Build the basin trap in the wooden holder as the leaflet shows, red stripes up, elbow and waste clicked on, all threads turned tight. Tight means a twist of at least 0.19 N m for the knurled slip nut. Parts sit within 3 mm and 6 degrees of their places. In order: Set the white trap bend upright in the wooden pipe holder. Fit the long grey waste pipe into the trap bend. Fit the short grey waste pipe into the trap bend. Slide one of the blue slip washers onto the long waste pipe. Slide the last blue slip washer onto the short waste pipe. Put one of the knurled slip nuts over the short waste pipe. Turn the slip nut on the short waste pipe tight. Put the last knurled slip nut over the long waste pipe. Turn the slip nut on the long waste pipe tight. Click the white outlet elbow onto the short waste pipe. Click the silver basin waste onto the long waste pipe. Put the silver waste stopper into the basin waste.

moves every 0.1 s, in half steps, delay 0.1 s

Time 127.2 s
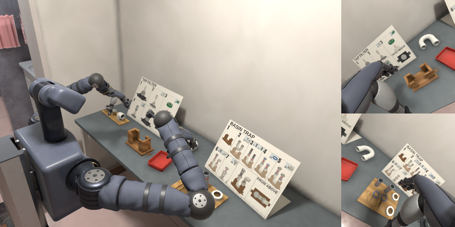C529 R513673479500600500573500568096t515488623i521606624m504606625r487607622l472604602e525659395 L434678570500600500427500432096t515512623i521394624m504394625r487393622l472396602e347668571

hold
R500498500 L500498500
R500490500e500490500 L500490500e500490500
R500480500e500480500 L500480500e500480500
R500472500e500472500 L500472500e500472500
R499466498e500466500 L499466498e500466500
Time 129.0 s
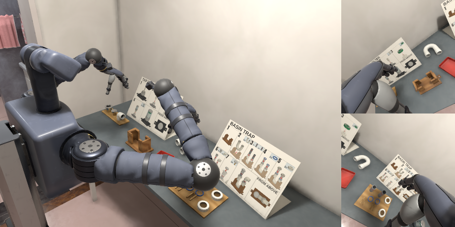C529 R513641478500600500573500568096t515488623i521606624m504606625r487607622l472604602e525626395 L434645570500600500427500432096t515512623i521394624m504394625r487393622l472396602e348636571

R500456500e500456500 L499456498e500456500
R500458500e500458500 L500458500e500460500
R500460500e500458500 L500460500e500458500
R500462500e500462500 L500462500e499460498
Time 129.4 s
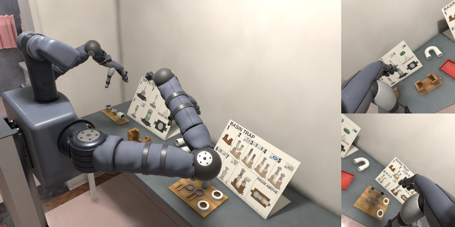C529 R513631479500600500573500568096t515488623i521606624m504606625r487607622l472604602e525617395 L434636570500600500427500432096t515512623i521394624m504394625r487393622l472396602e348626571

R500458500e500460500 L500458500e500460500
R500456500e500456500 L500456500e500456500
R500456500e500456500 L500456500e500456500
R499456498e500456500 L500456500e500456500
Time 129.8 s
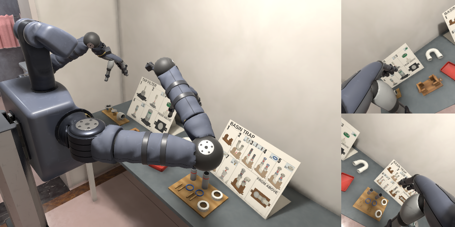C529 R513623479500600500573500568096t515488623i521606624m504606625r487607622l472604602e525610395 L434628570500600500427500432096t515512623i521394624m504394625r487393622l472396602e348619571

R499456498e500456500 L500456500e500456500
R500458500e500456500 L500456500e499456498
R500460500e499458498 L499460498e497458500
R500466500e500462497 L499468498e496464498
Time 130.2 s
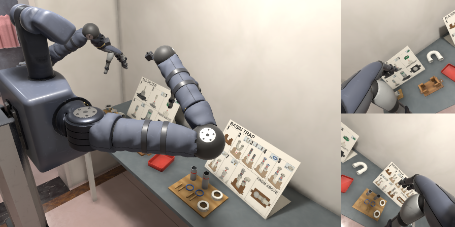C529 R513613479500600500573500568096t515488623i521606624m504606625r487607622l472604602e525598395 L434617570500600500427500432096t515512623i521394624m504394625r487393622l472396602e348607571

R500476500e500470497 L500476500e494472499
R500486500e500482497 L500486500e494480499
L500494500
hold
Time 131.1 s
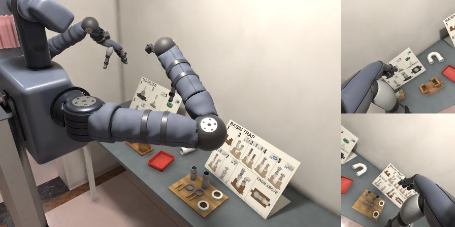C529 R513608479500600500573500568096t515488623i521606624m504606625r487607622l472604602e525594395 L434613570500600500427500432096t515512623i521394624m504394625r487393622l472396602e347603571

B500500516
B500500528
R497498502 L495500504 B500500539
R495498504 B500500548
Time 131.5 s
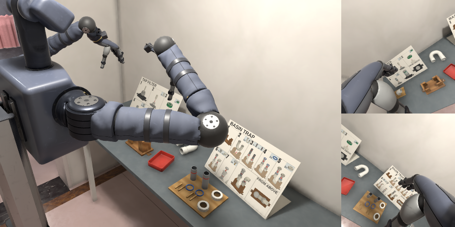C529 R511608483500600500570500571096t515488623i521606624m504606625r487607622l472604602e527594401 L429613572500600500430500428096t515512623i521394624m504394625r487393622l472396602e341603569

R495498504 B500500557
L497500500 B500500564
B500500569
R500500500 B500500574
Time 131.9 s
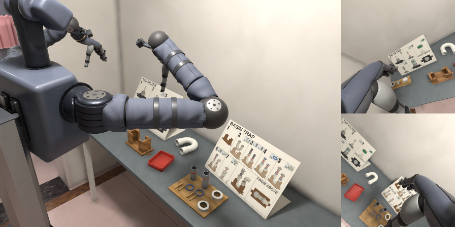C529 R499608506500600500555500584096t515488623i521606624m504606625r487607622l472604602e532594431 L401613577500600500445500416096t515512623i521394624m504394625r487393622l472396602e313603554

L497498500 B500500577
B500500579
R497498500 B500500579
B500500578
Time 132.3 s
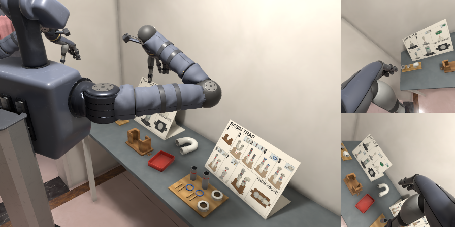C529 R484608527500600500537500593096t515488623i521606624m504606625r487607622l472604602e531594456 L373613576500600500463500407096t515512623i521394624m504394625r487393622l472396602e294603538

B500500574
B500500569
B500500563
B500500556
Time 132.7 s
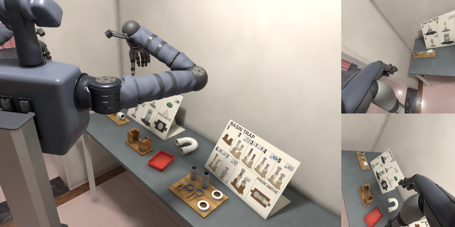C529 R461608545500600500515500599096t515488623i521606624m504606625r487607622l472604602e523594487 L342613568500600500485500401096t515512623i521394624m504394625r487393622l472396602e274603513

L503500500 B500500548
B500500538
R504500499 B500500528
L504498499 B500500517
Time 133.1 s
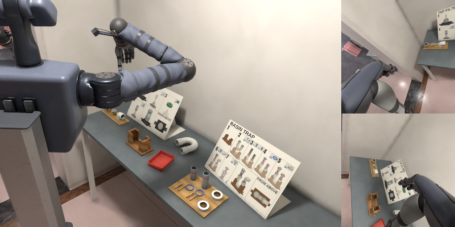C529 R443608554500600500499500600096t515488623i521606624m504606625r487607622l472604602e513594508 L322613558500600500501500400096t515512623i521394624m504394625r487393622l472396602e263603493

R506500498 L507498500
B507500500
L503500500 B518500499
B529500500
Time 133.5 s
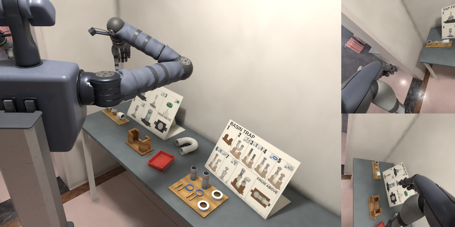C529 R441608555500600500497500600096t515488623i521606624m504606625r487607622l472604602e512594510 L321613557500600501503501400096t515512623i521394624m504394625r487393622l472396602e263603493

B539500500
B548500500
B556500501
B561500501
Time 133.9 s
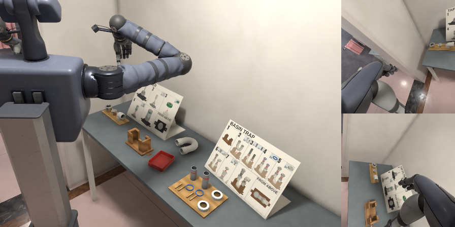C529 R441608572500600500497500600096t515488623i521606624m504606625r487607622l472604602e512594526 L320613573500600501503501400096t515512623i521394624m504394625r487393622l472396602e262603509

B563500501
R500500500 B564500501
B563500501
B559500501
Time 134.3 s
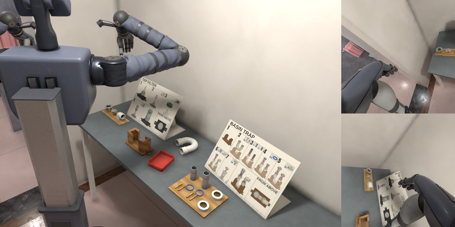C529 R440608600500600500497500600096t515488623i521606624m504606625r487607622l472604602e511594554 L319613601500600500504500400096t515512623i521394624m504394625r487393622l472396602e261603536

B553500501
B546500501
B537500501
B526500500
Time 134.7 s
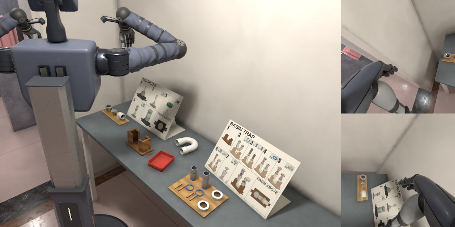C529 R438608624500600499496501600096t515488623i521606624m504606625r487607622l472604602e510594578 L317613625500600500504500400096t515512623i521394624m504394625r487393622l472396602e260603559

B514500500
B505500497
B500500488
B499500474
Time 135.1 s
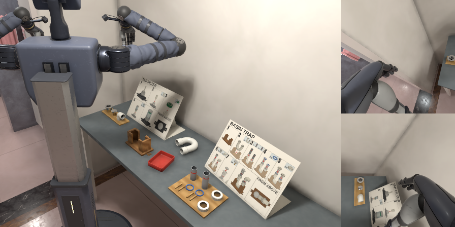C529 R438608632500600499496501600096t515488623i521606624m504606625r487607622l472604602e509594585 L317613633500600500504500400096t515512623i521394624m504394625r487393622l472396602e260603566

L504498499 B499500459
B500500447
R508502504 B500500438
L504500502 B500500432
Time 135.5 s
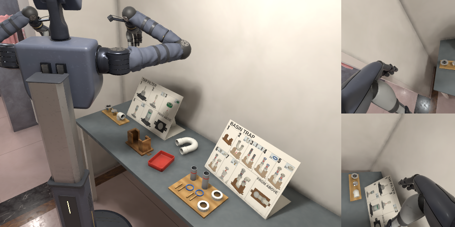C529 R451608624500600500508500600096t515488623i521606624m504606625r487607622l472604602e517594571 L331613639500600500492501400096t515512623i521394624m504394625r487393622l472396602e267603581

R502500496 B500500427
L499498496 B500500426
B500500429
L500500500 B500500434
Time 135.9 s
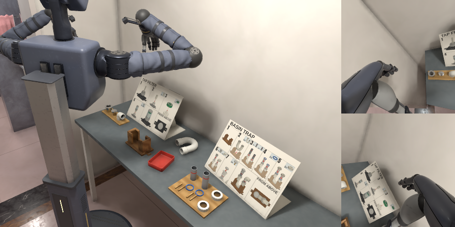C529 R474608608500600500529500596096t515488623i521606624m504606625r487607622l472604602e526594542 L360613649500600500471500404096t515512623i521394624m504394625r487393622l472396602e284603606

B500500442
B500500453
B500500465
R496498501 L494500499 B500500479
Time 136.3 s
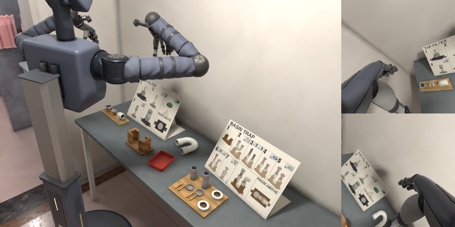C529 R490608592500600500545500589096t515488623i521606624m504606625r487607622l472604602e529594517 L385613652500600500455500411096t515512623i521394624m504394625r487393622l472396602e302603623

hold
R495498504 L494500502
hold
R498500501
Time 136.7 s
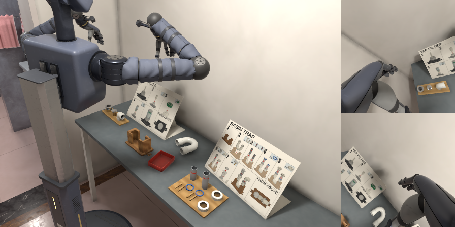C529 R492608588500600500549500587096t515488623i521606624m504606625r487607622l472604602e529594512 L389613652500600500451500413096t515512623i521394624m504394625r487393622l472396602e306603626

hold
hold
hold
Rr500497501
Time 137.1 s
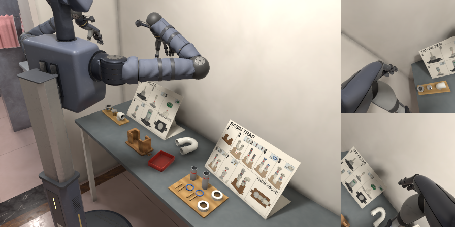C529 R492608589500600500549500587096t515488623i521606624m504606625r487607622l472604602e529594513 L389613652500600500451500413096t515512623i521394624m504394625r487393622l472396602e306603626

Ri501500500m501500500r500476499l501488505
Ri502500500m502500500r501442481l505457504
Ri502500500r502441455l507438480
Rr503463450l505451456
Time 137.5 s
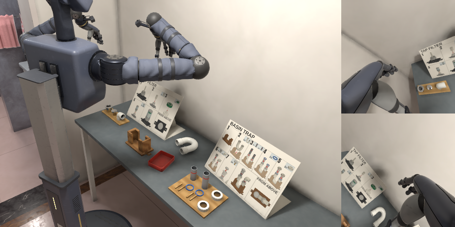C529 R492608589500600500549500587096t515488623i522605624m505606625r487576619l474587608e529594513 L389613652500600500452500413096t515512623i521394624m504394625r487393622l472396602e306603626

Rl503479459
Rr501499489l501498479
Rl500501492
R503506500500502500500t500505501i500492501m500494500r500501496l500501495
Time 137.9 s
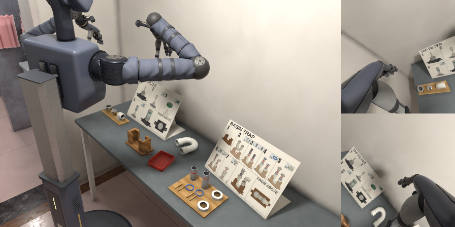C529 R492608589500600500549500587096t515488623i523606624m506606625r490539570l479538564e529594513 L389613652500600500451500413096t515512623i521394624m504394625r487393622l472396602e306603626

R514528499500512500500t500512501m500488500
R528554497500522500500t500508501i501493501m500488500
R539576495500530500500t500506500i501495500m500495500
R544586495500534500500t500503500i500498500
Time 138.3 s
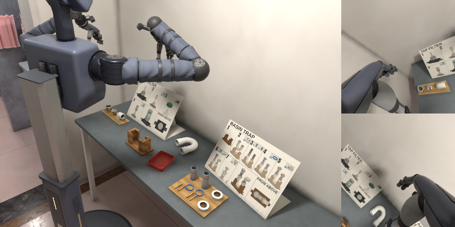C529 R495614589500600500556500583084t515497624i523597625m506596625r490540566l479539559e530597511 L389613652500600500451500413096t515512623i521394624m504394625r487393622l472396602e306603626

R544588495500536500500t500515501i499493501m500494500r500500498l500500499
R540588497500538500500t500503500i500499500m500499500r499500500l501500500
R539586498499538498500t500498500
R538584497497536500500r500500501l500500501e496528498
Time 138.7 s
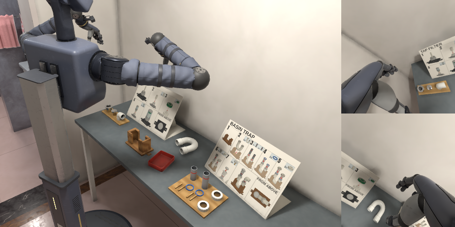C529 R504633588499600500576501565070t515507625i523591626m506591625r490540565l479539559e529604506 L389613652500600500451500413096t515512623i521394624m504394625r487393622l472396602e306603626

R536584495500536500500e496522498
R536582495500538500500
R535580493499538498500
R531580494499536498500
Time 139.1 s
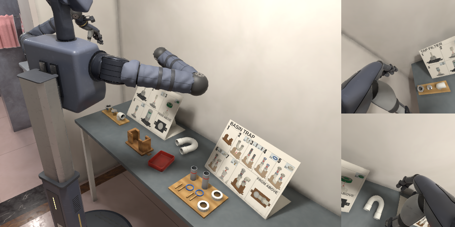C529 R512652587499600499591501541078t515501625i524593626m506594625r490540566l478539560e529610506 L389613652500600500451500413096t515512623i521394624m504394625r487393622l472396602e306603626

R529578495500536500500
R526578495500536500500
R525576493499536498500
R524572492499536498500
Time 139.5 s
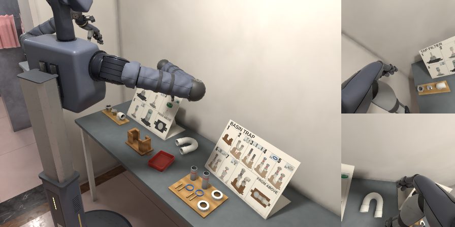C529 R520671586499600499599501511078t515501625i524593626m506594625r490540566l478539560e526620509 L389613652500600500451500413096t515512623i521394624m504394625r487393622l472396602e306603626

R523570490500536500500e487528520
R520570490500536500500e487526520
R519568488499538498500
R516568488499538498500
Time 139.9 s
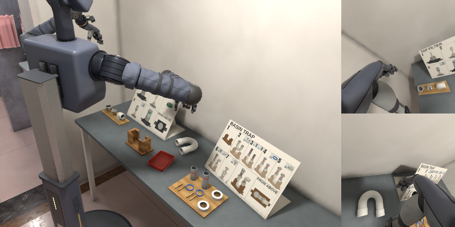C529 R525687584499600498599501483078t515501625i524593626m506594625r490540566l479539560e523627513 L389613652500600500451500413096t515512623i521394624m504394625r487393622l472396602e306603626

R513566488500536500500
R512564486500536500500
R510562483500536500500
R507560482500536500500
